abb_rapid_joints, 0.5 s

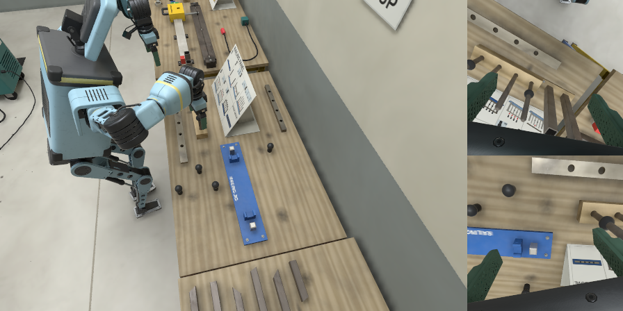R joints 10 120 25 114 119 -84 33, 411 -387 275, 0 0 -100, 0 100 0, 110. L joints 149 6 -81 92 -57 99 -89, 363 -44 378, 0 0 -100, 0 100 0, 110. Torso joints 408. Base. Camera 161 -1121 1088, 29 49 -82, 87 -50 0
T_ROB_R: MoveAbsJ [10.4,120.2,24.6,114.0,118.8,-83.5,33.1], vmax, fine, tool0;
T_ROB_R: g_MoveTo 110.0;
T_ROB_L: MoveAbsJ [148.5,5.9,-81.4,91.9,-57.4,99.3,-88.7], vmax, fine, tool0;
T_ROB_L: g_MoveTo 110.0;
Set_torso [407.5];
Set_base [0.0,0.0,0.0];

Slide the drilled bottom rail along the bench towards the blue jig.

T_ROB_R: MoveAbsJ [10.5,120.1,24.6,114.1,118.7,-83.6,33.2], vmax, fine, tool0;
T_ROB_L: MoveAbsJ [148.6,5.9,-81.3,91.9,-57.4,99.3,-88.6], vmax, fine, tool0;
Set_base [32.0,-84.8,6.2];
